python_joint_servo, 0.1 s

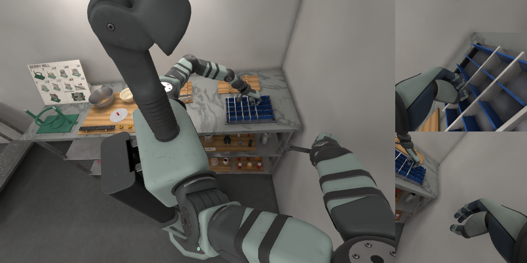R joints 152 36 28 128 18 8 -40, 482 -133 302, 14 9 -99, 85 49 17, 14, tips 13 26 105, 20 53 106, 5 52 106, -9 34 55. L joints 74 59 75 77 18 -2 -95, 574 341 31, 8 -4 -100, -91 40 -9, 1, tips 12 -33 104, 20 -46 105, 6 -46 106, -8 -35 52. Torso joints 829. Base. Camera 85 -301 862, 9 58 -81, 93 -34 -13
right.servo_j([2.661, 0.633, 0.484, 2.235, 0.320, 0.139, -0.692])
right.gripper.move(0.014)
right.move_thumb(0.013, 0.026, 0.105)
right.move_index(0.020, 0.053, 0.106)
right.move_middle(0.005, 0.052, 0.106)
right.move_ring(-0.009, 0.034, 0.055)
left.servo_j([1.286, 1.029, 1.308, 1.339, 0.306, -0.039, -1.656])
left.gripper.move(0.001)
left.move_thumb(0.012, -0.033, 0.104)
left.move_index(0.020, -0.046, 0.105)
left.move_middle(0.006, -0.046, 0.106)
left.move_ring(-0.008, -0.035, 0.052)
torso.move(0.829)
base.move(0.000, 0.000, 0.000)

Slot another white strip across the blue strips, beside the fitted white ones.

right.move_thumb(0.012, 0.026, 0.105)
right.move_middle(0.005, 0.052, 0.105)
left.servo_j([1.285, 1.029, 1.307, 1.338, 0.306, -0.040, -1.656])
left.gripper.move(0.002)
left.move_thumb(0.012, -0.032, 0.104)
left.move_index(0.020, -0.047, 0.105)
left.move_middle(0.006, -0.047, 0.106)
left.move_ring(-0.008, -0.034, 0.052)
